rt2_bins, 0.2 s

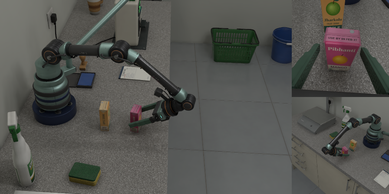R 296 188 56, -72 -46 -52, -53 85 0, 80. Camera 1153 -535 1007, -59 53 -60, 66 75 1

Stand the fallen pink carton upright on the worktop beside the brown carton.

0 132 131 138 130 123 128 0
